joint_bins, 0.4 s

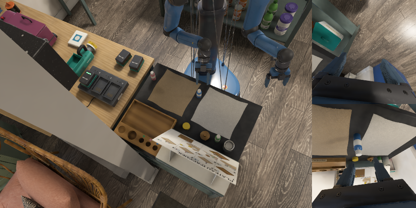R joints -40 -23 140 -31 -85 42, 382 -115 988, 69 -10 -72, 15 99 0, 52. L joints 22 -8 125 6 -102 -20, 403 321 916, 26 0 -97, 0 100 0, 94. Torso joints 723. Base. Camera 1051 -235 2278, -39 -12 -91, 3 99 -14

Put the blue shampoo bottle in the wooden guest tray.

117 109 123 110 145 158 140 128 128 128 128 128 128 255 128 128 128 128
